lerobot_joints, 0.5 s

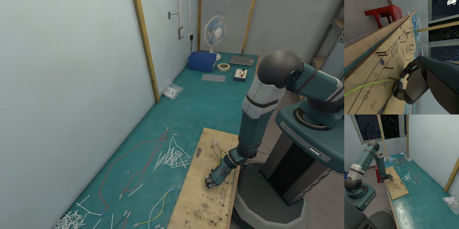R joints 3 51 134 -55 -50, 507 -37 15, 34 -48 -81, 82 58 0, 6, tips 16 31 107, 19 60 108, 6 44 68. Torso joints 623. Camera 731 270 775, -20 -71 -68, -94 34 -8
{"j1.pos": 2.6, "j2.pos": 51.4, "j3.pos": 134.1, "j4.pos": -55.2, "j5.pos": -50.5, "grip.pos": 6, "thumb_x.pos": 16.3, "thumb_y.pos": 30.7, "thumb_z.pos": 106.8, "index_x.pos": 18.6, "index_y.pos": 59.8, "index_z.pos": 108.3, "middle_x.pos": 6.5, "middle_y.pos": 43.6, "middle_z.pos": 67.7, "t1.pos": 623.3}

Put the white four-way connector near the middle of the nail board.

{"j1.pos": 2.6, "j2.pos": 51.5, "j3.pos": 134.1, "j4.pos": -55.3, "j5.pos": -50.5, "grip.pos": 18, "thumb_x.pos": 16.4, "thumb_y.pos": 23.6, "thumb_z.pos": 106.8, "index_x.pos": 17.6, "index_y.pos": 70.0, "index_z.pos": 108.4, "middle_x.pos": 6.5, "middle_y.pos": 43.6, "middle_z.pos": 70.7, "t1.pos": 623.2}
